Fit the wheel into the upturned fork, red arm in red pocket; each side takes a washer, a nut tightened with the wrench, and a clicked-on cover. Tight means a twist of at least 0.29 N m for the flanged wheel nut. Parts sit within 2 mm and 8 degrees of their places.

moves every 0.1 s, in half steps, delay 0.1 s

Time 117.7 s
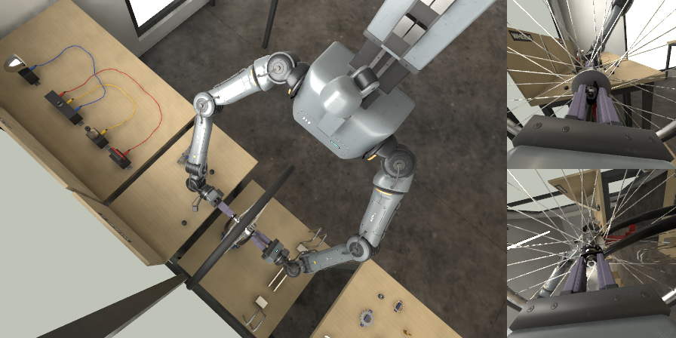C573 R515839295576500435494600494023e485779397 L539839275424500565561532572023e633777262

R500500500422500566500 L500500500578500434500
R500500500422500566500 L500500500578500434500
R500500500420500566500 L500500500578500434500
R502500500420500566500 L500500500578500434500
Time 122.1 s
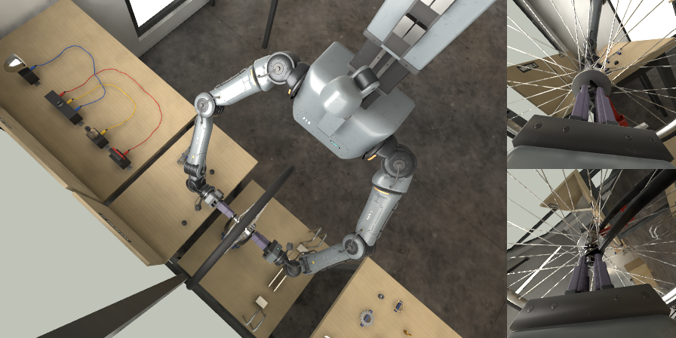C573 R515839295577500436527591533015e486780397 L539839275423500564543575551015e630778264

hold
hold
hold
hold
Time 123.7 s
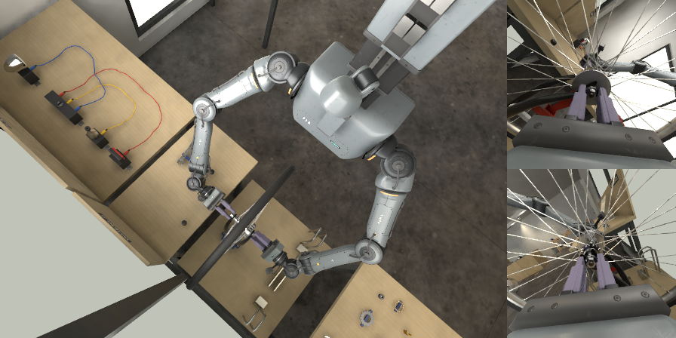C573 R515840295576500435437521425023e485777393 L539839275423500564537418544023e640777261

R500500500422500566500 L500500500578500434500
R502500500420500566500 L500500500580500434500
R500500500420500564500 L500500500580500434500
R500500500422500564500 L500500500578500436500
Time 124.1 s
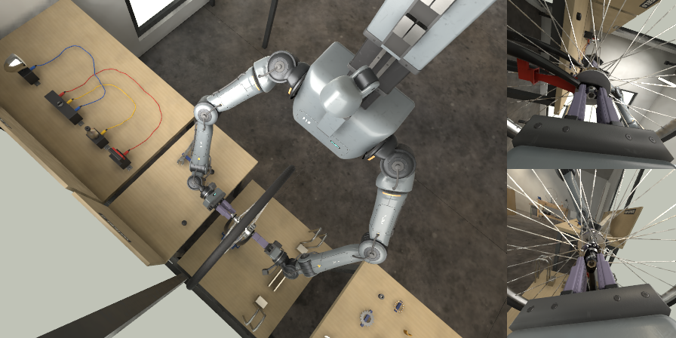C573 R515839295576500435446445436023e486777390 L539839276423500564489402486023e643777262

R500500500427500561500 L502500500573500439500
R500498500454500538500 L500500500544502462500
L500500500514502487500
L498500500
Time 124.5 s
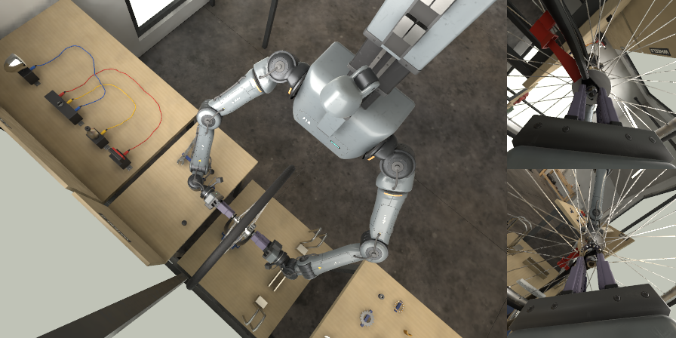C573 R515839295576500435473409468023e488778386 L539839275424500565457425449023e644779263

hold
R500500500500500500490 L500500500500500500490
hold
hold
hold
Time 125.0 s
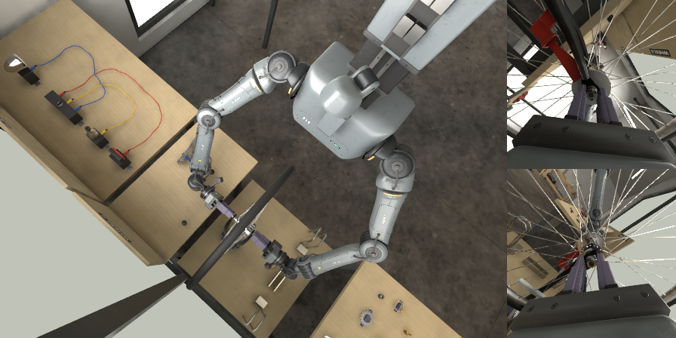C573 R515839295576500435473409468017e488778386 L539839276424500565456426449017e644779263

R500500500507500495500 L500500500493498505500
R500500500534500472500 L500500500466498528500
R500500500562500447500 L500500500436500554500
R500500500576500436500 L500500500424502564500
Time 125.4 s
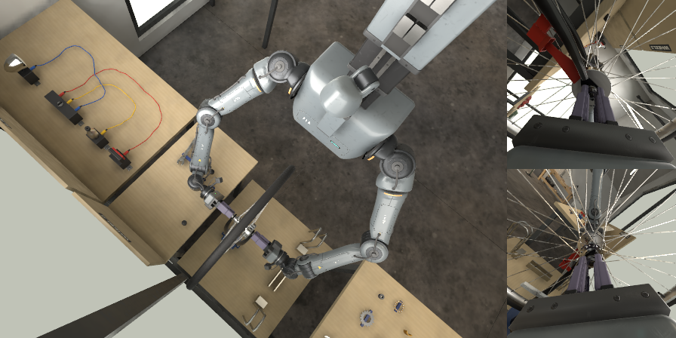C573 R515839295576500435465416459015e487778387 L539839276423500564464417457015e644779262

R500500500580500434500 L500500500422500566500
R500500500580500434500 L500500500420500566500
R500500500578500434500 L500500500420500566500
R500500500578500434500 L500500500422500566500
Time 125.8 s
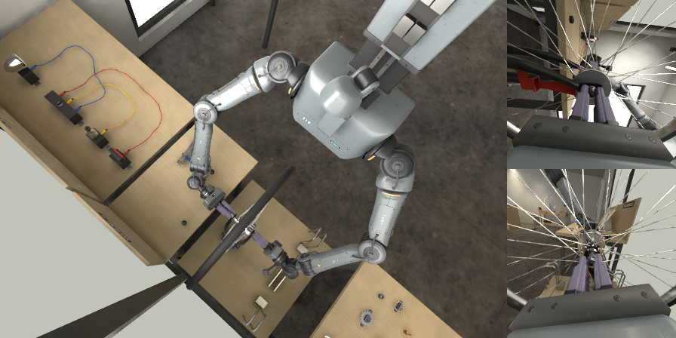C573 R515839295576500435437478426015e485776391 L539839276424500564512402514015e643777261

R500500500578500434500 L500500500422500566500
R500500500578500434500 L500500500422500564500
R500500500578500434500 L500500500422500564500
R500500500580500434500 L500500500420500566500
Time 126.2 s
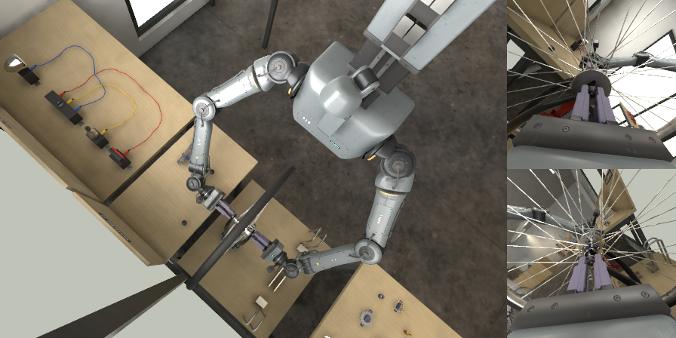C573 R515839295576500436445553435015e485777394 L539840276424500564553443563015e640776261

R500500500580500434500 L500498500420500566500
R500500500578500434500 L500498500422500566500e471506509
R500500500578500436500 L500498500422500566500
R500500500578500436500 L500500500420500566500
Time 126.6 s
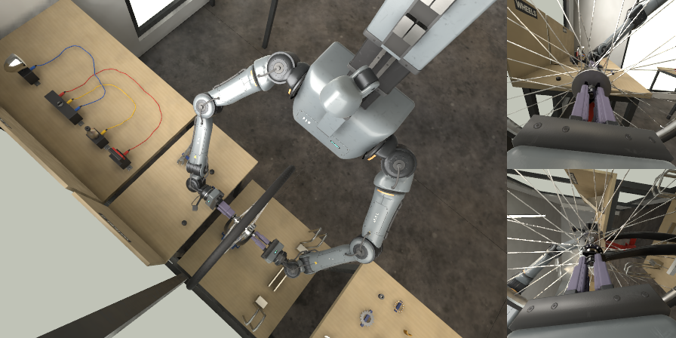C573 R515839295576500436486598483015e485778396 L539839276423500564563518575015e635777262

R500500500573500439500 L500500500427500561500
R500500500546500462500 L500500500456500538500
R500500498516500487500 L500500500484500513500
hold
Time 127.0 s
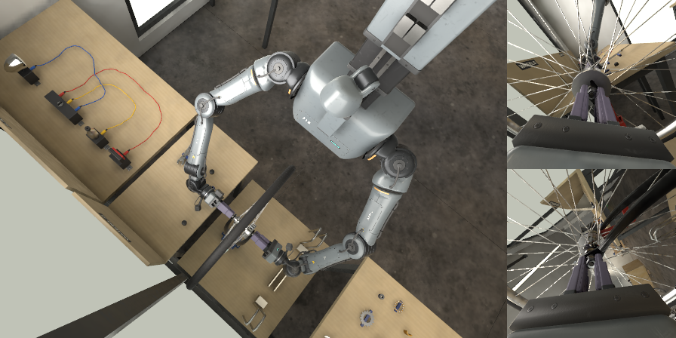C573 R515839295577500436526591531016e486780397 L539839276423500564543573552016e630779264

hold
R500500498500502500520 L500500500500500500520
hold
hold
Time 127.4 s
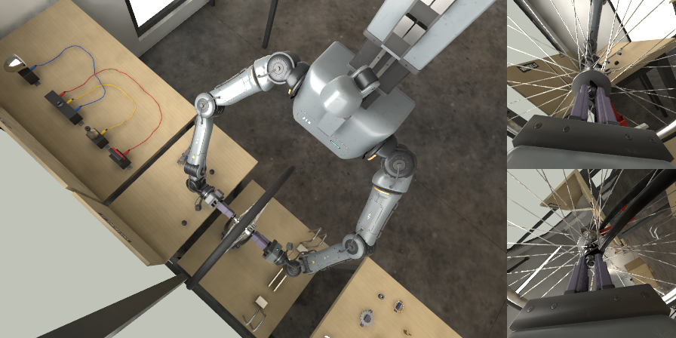C573 R515839295576500435527591532016e487780397 L539839276423500564543575551016e630778264

hold
hold
hold
R499500504
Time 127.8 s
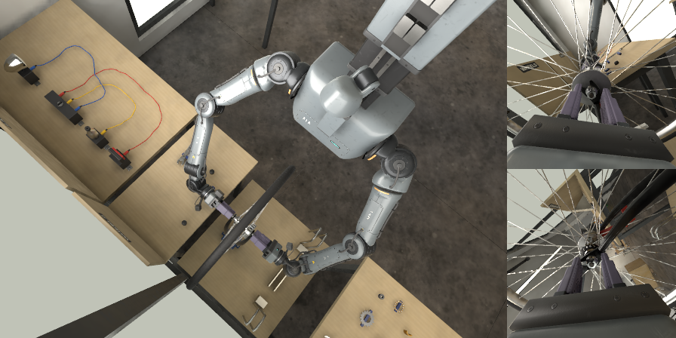C573 R515839295576500435527591532036e487780397 L539839276423500564543575551036e630778264

R481498518 L502500498
R459492535 L505500495
R442476553499500508500 L509500492
R438464565499502516500 L511500492
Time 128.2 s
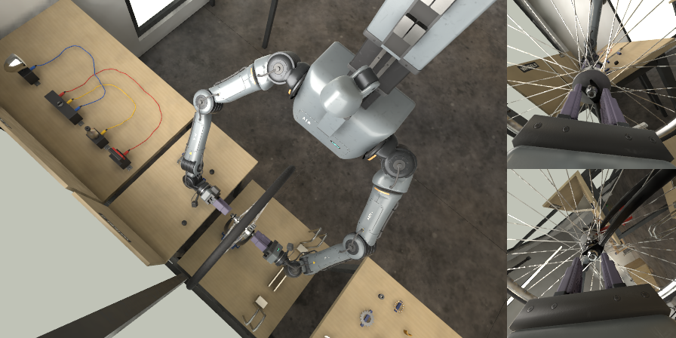C573 R509838300576501435527591532036e485778400 L540839275423500564543575551036e630779264

R444480575500504535500 L511500492
R457502578501506551500 L513500492
R461510578499508555500 L514498489
R461512578500508557500 L514496487
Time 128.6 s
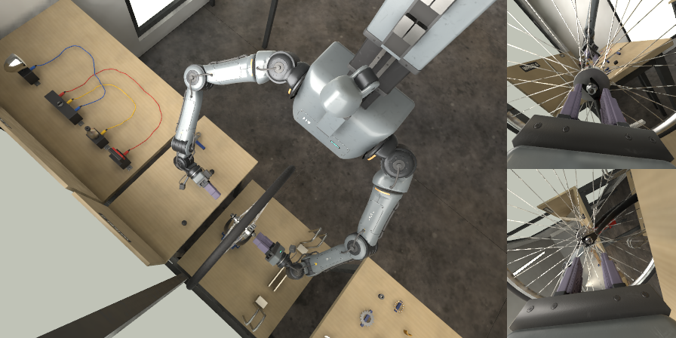C573 R498835317570523432500595531036e476765417 L542839273423500564543575551036e632779264

R459512578500508559500 L514494487
R457510578500508559500 L516490487
R457510578500508557500 L516486487
R457508578500508557500 L514486487
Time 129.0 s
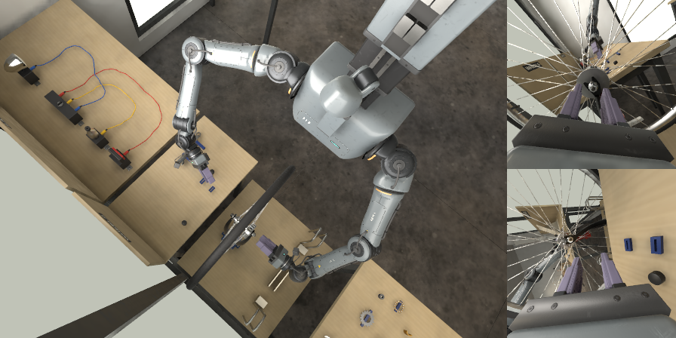C573 R489837334549550428461586533036e474750436 L546837270423500564543575551036e635777262

R455506579500508557500 L514486487
R455506579500508557500 L514488489
R455506579500508557500 L514488489
R453504579500508557500 L514490487
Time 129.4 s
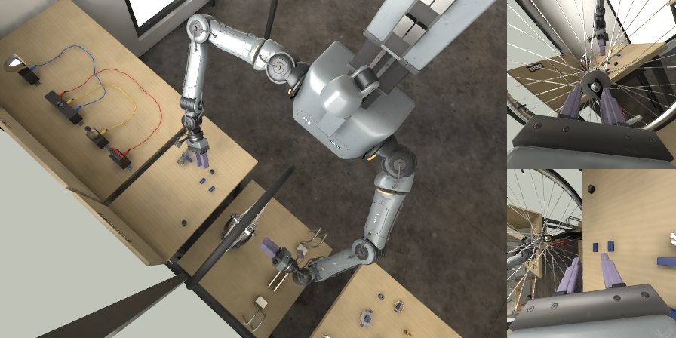C573 R479839352519565426430562536036e479739452 L549835267423500564543575551036e637775260

R453502579498508557500 L512492490
R453502579498508559500 L512496490
R455500579500508557500 L512498490
R458500572499508553500 L511500492
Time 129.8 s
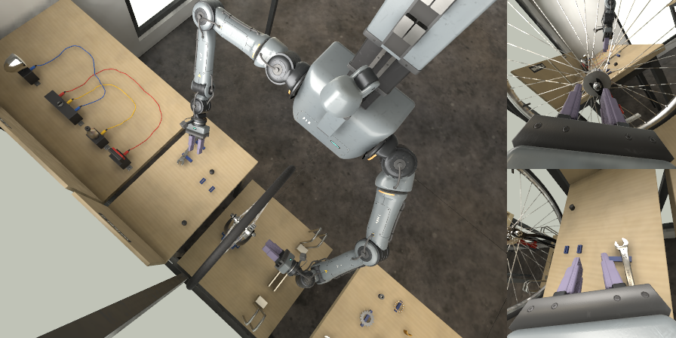C573 R469839369485565426412526541036e484731461 L551833265423500564543575551036e639773259

R465510559499506543500 L509498492
R475522541499504531500 L507498493
R487532518499502516500 L507500493
R497536505499502506500 L505502495
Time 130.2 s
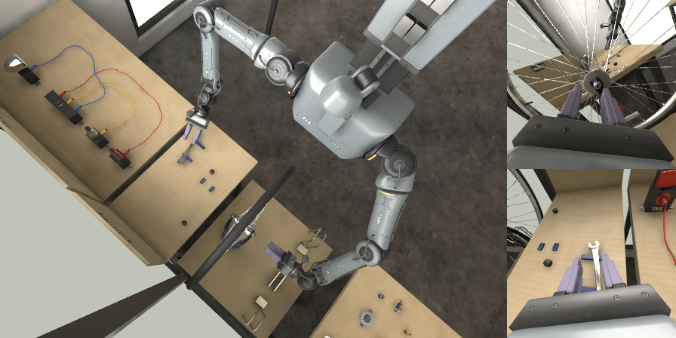C573 R462842381465558427410501544036e485732462 L553833263423500564543575551036e641774259

R500524500
hold
hold
L500500500
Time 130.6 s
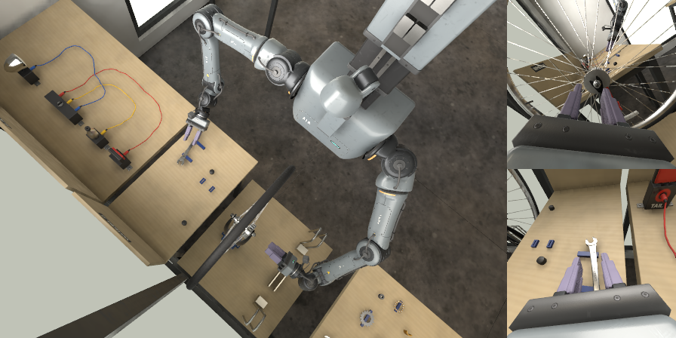C573 R462846381463557427410500544036e484737460 L554833263423500564543575551036e641774259

hold
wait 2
R494520489
R488542480
R490550479
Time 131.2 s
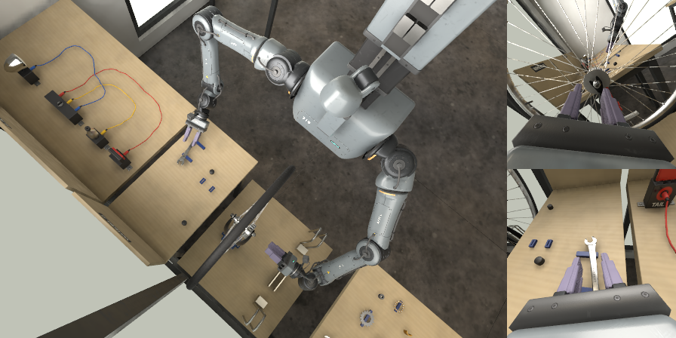C573 R461849380463557427410500544036e483739459 L554833263423500564543575551036e641774259

R494548487e491540471
R497538494
R497528496
R500518502
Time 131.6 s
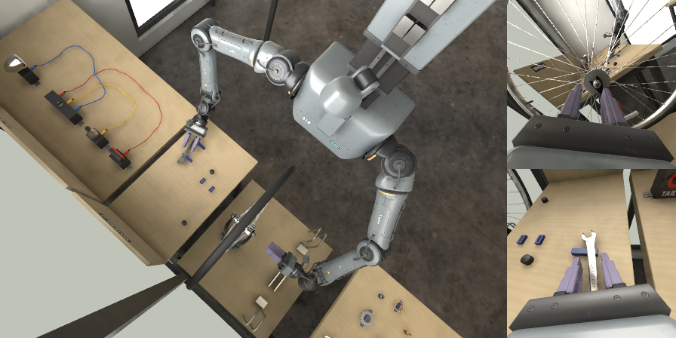C573 R459859377463557426410500544036e482748453 L554833263423500564543575551036e641774259

hold
hold
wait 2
R500498500500500500464
hold
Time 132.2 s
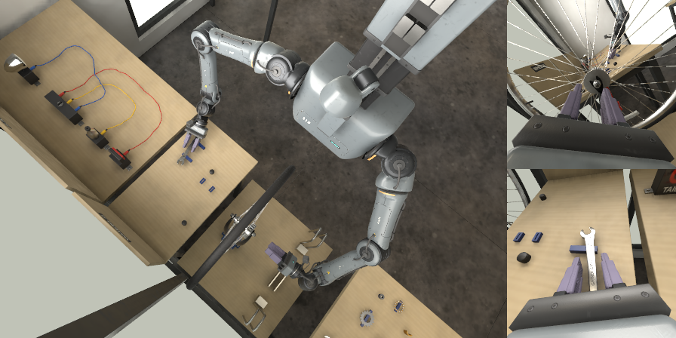C573 R460860377463557427410500544036e482750452 L554833263423500564543575551036e641774259

R500500500
hold
hold
hold
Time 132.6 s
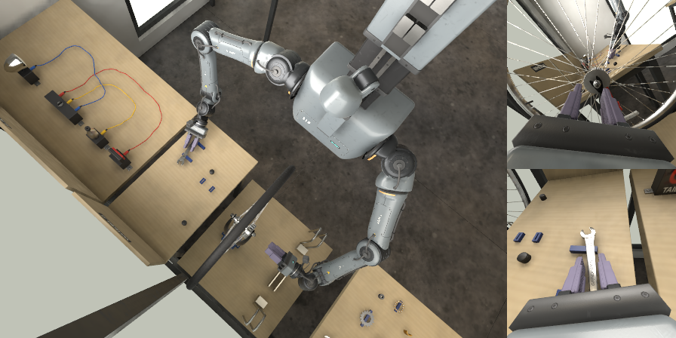C573 R460860377463557427410500544019e482750452 L554833263423500564543575551036e641774259

hold
hold
R500496500
R500474500500500498500
R503452495499502496500
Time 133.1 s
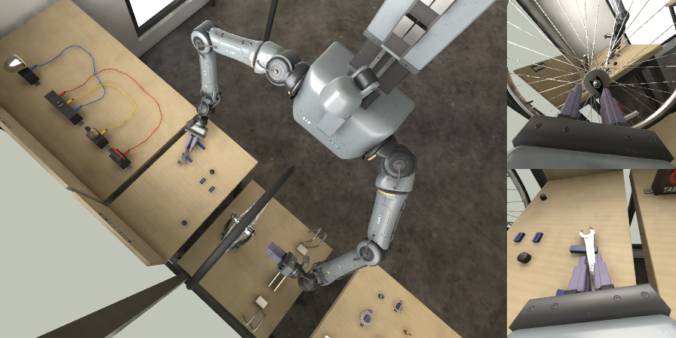C573 R460860377464557427410500544014e482749452 L554833263423500564543575551036e641774259

R527450479493506483500
R554458458486512466500
R573466441482516454500
R580472434479518449500
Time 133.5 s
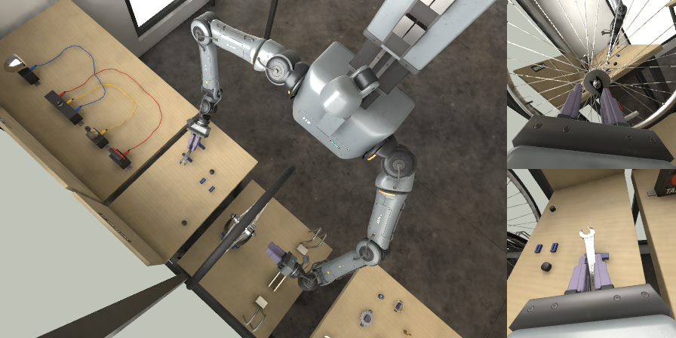C573 R466850373468558425414514549014e482742456 L554833263423500564543575551036e641774259

R584474433479518447500
R586474435478518445500
R584474435480518445500
R584474433481518446500
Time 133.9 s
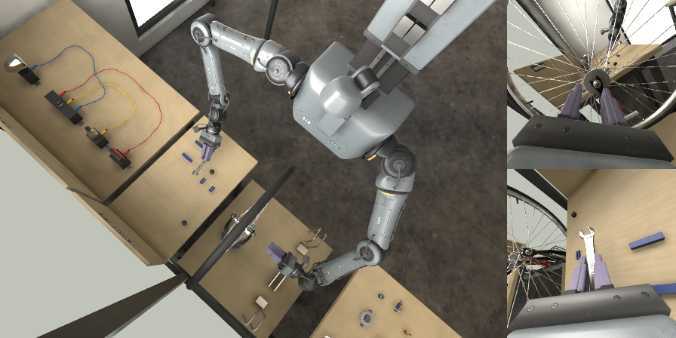C573 R484844358480557420435554554014e482744455 L554833263423500564543575551036e641774259

R584472433479518447500e493534471
R584472433478520445500
R582470433479520447500
R582472433479518447500
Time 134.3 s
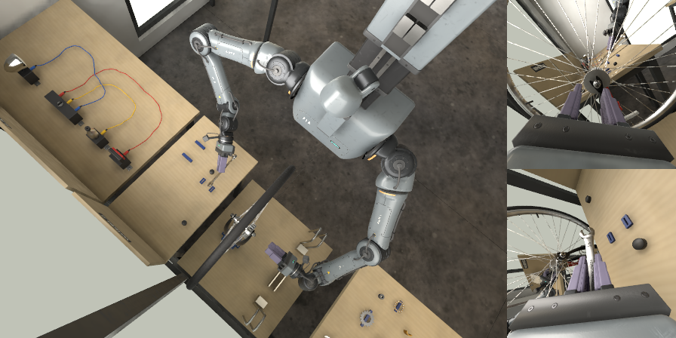C573 R502838343490549414472582550014e480751449 L554833263423500564543575551036e641774259

R580472434479518447500
R578472434481518448500
R568478438485514460500
R555486440489510473500e516556451
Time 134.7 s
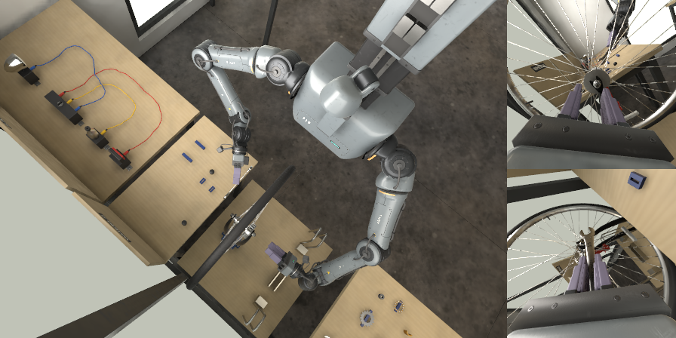C573 R520832328495539408514592538014e483765441 L554833263423500564543575551036e641774259

R540496447493504485500e512544451
R525500455
R512502476500500500500
hold
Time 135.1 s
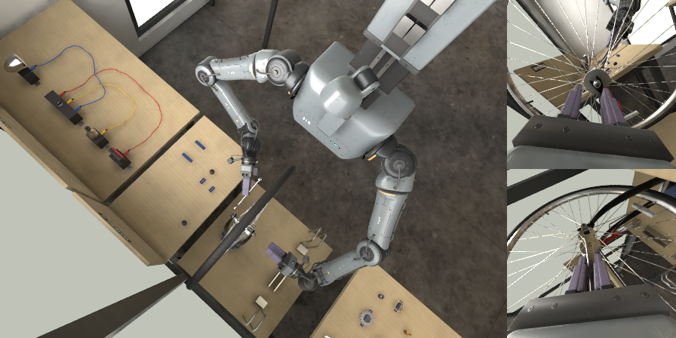C573 R529831316496534406528591532014e485775431 L554833263423500564543575551036e641774259

hold
hold
hold
hold
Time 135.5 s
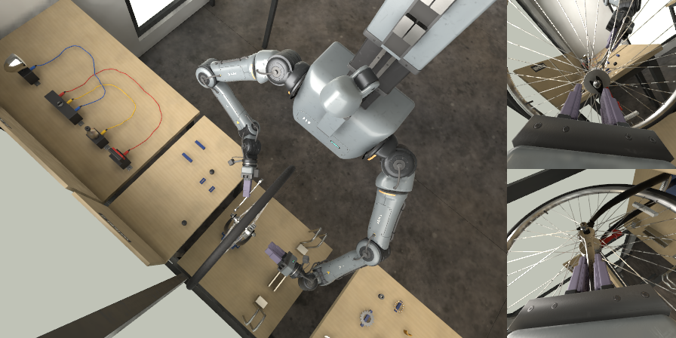C573 R530831315496534406527591532014e486776430 L554833263423500564543575551036e641774259

hold
R498500498498500502500
R497504496497500505500
R497508494495500505500
R497508494495500505500
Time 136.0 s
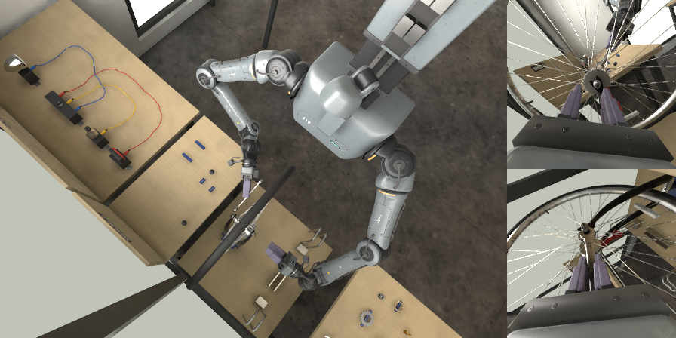C573 R529831315495532406525592530014e486776430 L554833263423500564543575551036e641774259

R495504493
R492502491
R492502491
R492502491
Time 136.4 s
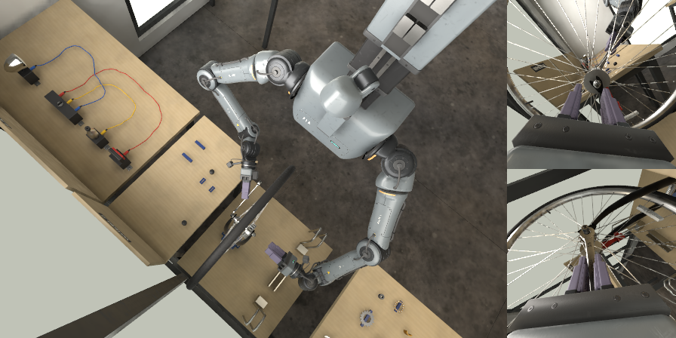C573 R528832313494531405524593529014e487777429 L554833263423500564543575551036e641774259

R492500491498500500500
R492500491
R492500491
R492500491
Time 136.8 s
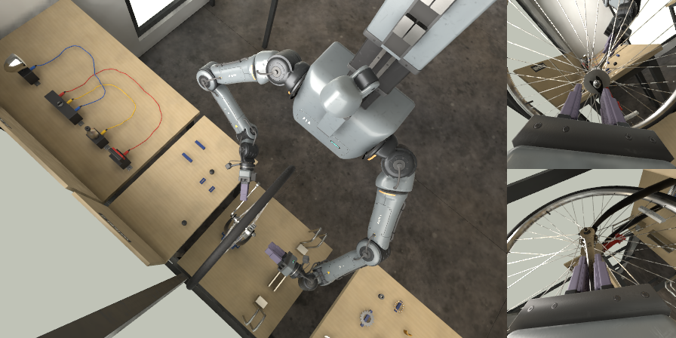C573 R526833311495531405524593529014e486777428 L554833263423500564543575551036e641774259

R492500491
hold
hold
hold
hold
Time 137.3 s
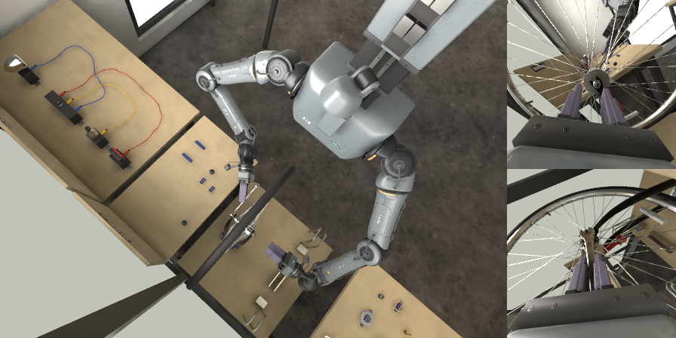C573 R525833310495531405524593529014e486777427 L554833263423500564543575551036e641774259

R497492494509500492500
R494484491519500482500
R490478490527500477500
R489476486530500475500
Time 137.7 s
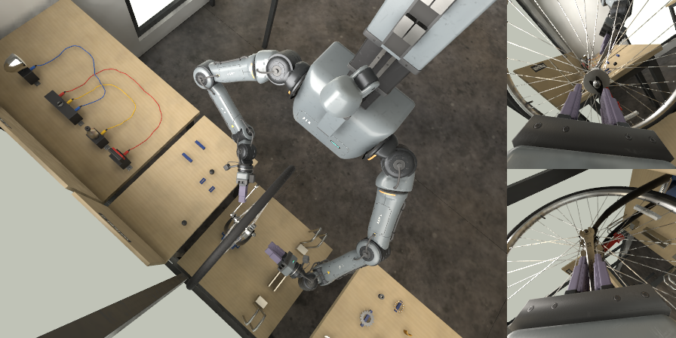C573 R525831309498541409532587538015e483774427 L554833263423500564543575551036e641774259

R487476484532500472500
R487478484530500473500e465446472
R485480482530502473500
R482482481532502474500
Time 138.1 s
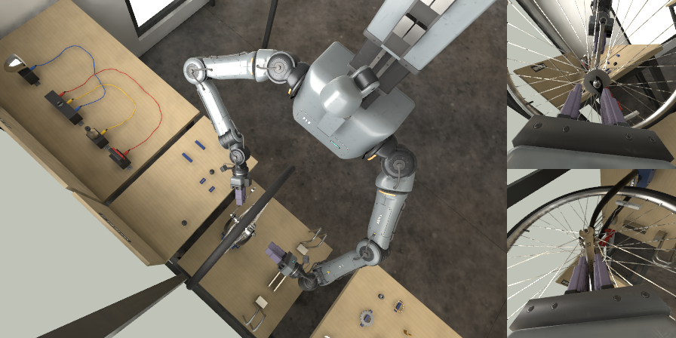C573 R523826306509561422548566558015e475762424 L554833263423500564543575551036e641774259

R482484481532502474500
R481486481532502474500
R480490479532502474500
R480492479532502474500
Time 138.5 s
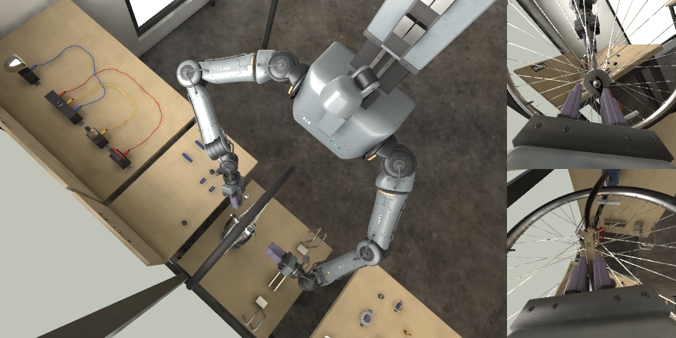C573 R519822302524576439559538571015e471754413 L554833263423500564543575551036e641774259

R478494479532502474500
R478496477532502472500
R478500477534502474500
R480502477534502474500
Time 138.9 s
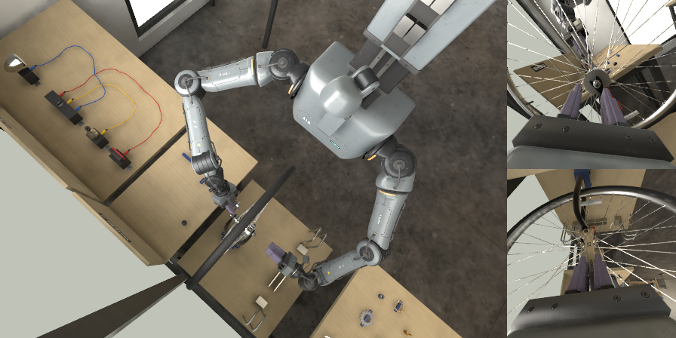C573 R515821298541581459564506577015e470751400 L554833263423500564543575551036e641774259

R478504477534504474500
R480506479534504474500
R480510479534502474500
R482512481532502476500e533476399
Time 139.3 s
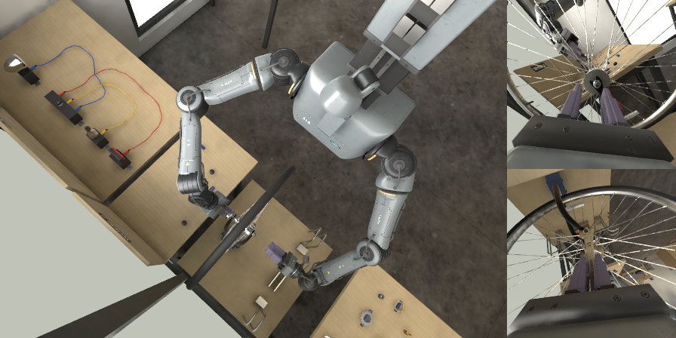C573 R511821293558579479562474574015e473749382 L554833263423500564543575551036e641774259

R485512484529502479500e538468404
R488510488522502484500e539474418
R493506493513502494500e526486451
R495504497506502499500e511494480
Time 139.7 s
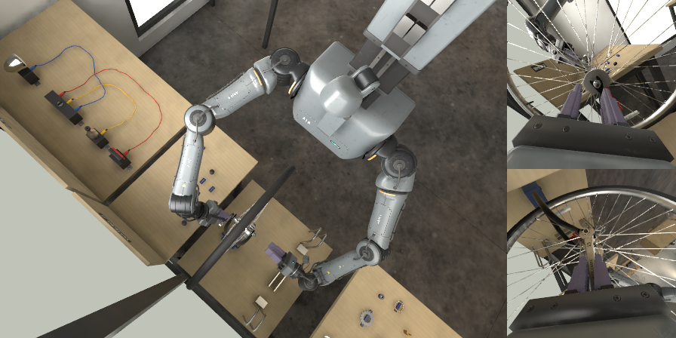C573 R509822290570571493556452567015e481743363 L554833263423500564543575551036e641774259

hold
hold
hold
R501502504497500505500
R503498506491500510500
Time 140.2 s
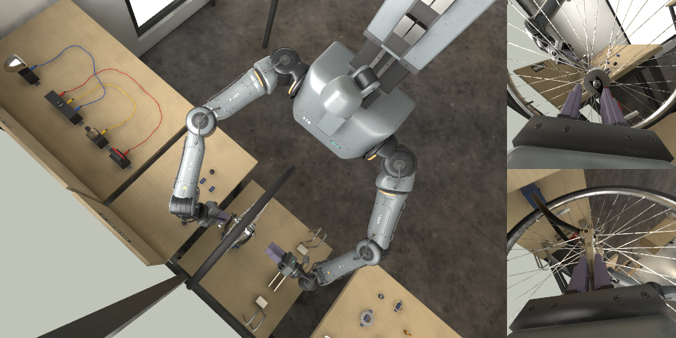C573 R509822290570571493556451567015e482743360 L554833263423500564543575551036e641774259

R501486504491500508500
R498474500
R497468494
R497470494500500500500
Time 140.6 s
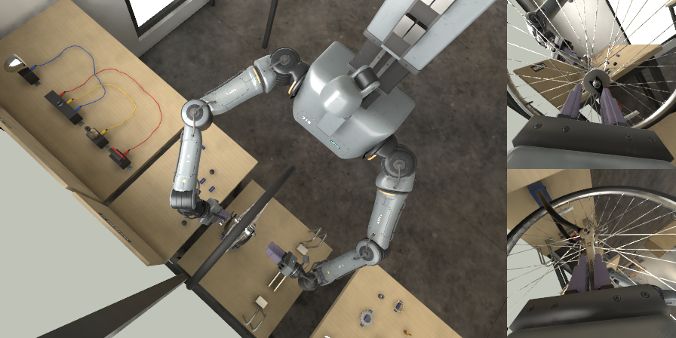C573 R509820291567574490558457569014e478742367 L554833263423500564543575551036e641774259

R498482498
R498492500
hold
hold
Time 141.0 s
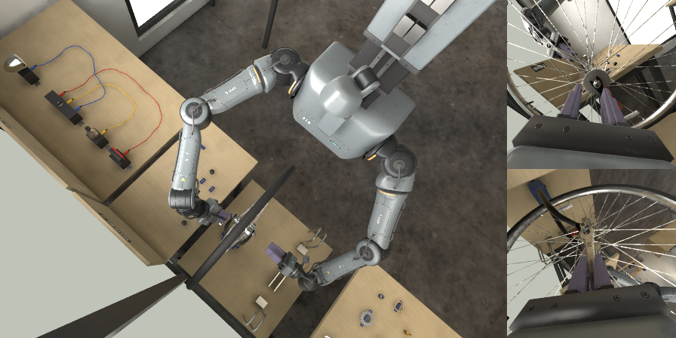C573 R508815290566574490558457569014e478740367 L554833263423500564543575551036e641774259

hold
hold
R481500518 L497486496504496497500
R460502537498498502500e478486528 L496472490505492493500
R451512555494486513500 L495464485507488491500
